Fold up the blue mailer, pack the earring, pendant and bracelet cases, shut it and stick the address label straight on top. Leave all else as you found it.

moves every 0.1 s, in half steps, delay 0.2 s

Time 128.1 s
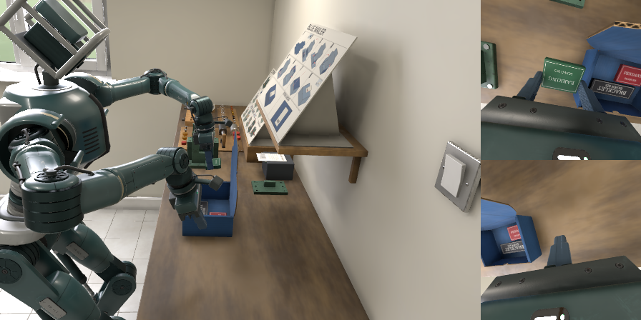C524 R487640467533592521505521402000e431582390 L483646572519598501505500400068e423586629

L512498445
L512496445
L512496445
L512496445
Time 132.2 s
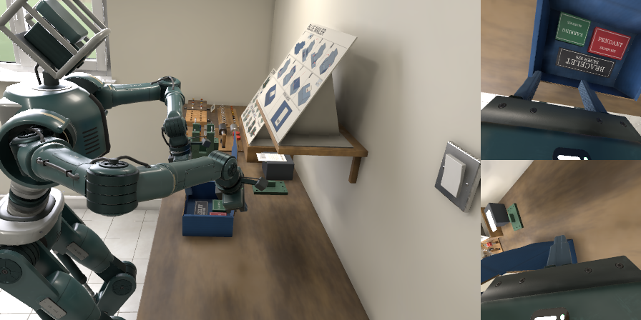C524 R511639492531581549505550414000e450583406 L467654541523597501506499400074e438589613

R445502514
R443500532e498488500
R452500547e515482520 L502516500
R465500559
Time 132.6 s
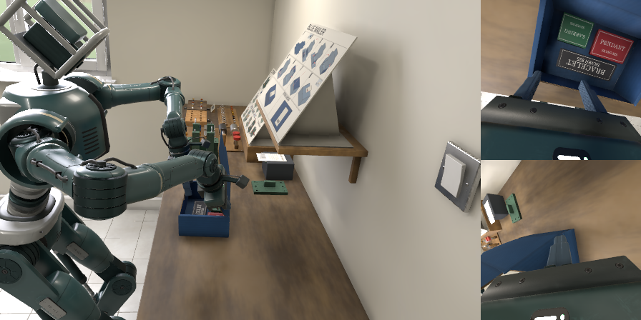C524 R500639494531581549505550414000e446582402 L467654541523597503506501400074e438589613

R484502564
R496504568 L500516498496502499500
R505510572
R530504555
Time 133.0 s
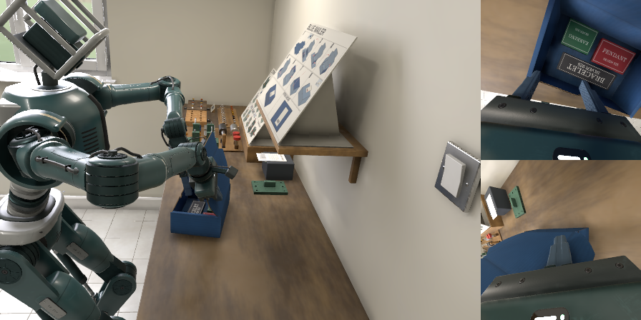C524 R494638505532581549505551414000e450579407 L467655541522597504506502400074e438589613

R543504539
R544506529
R504508513
R457510502
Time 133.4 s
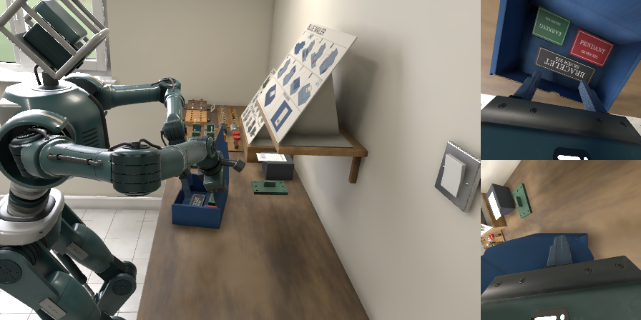C524 R500638515531581549505550414000e458579418 L467656541523597502506501400074e438590613

R425510491e487492480
R419506486
R445502490
hold
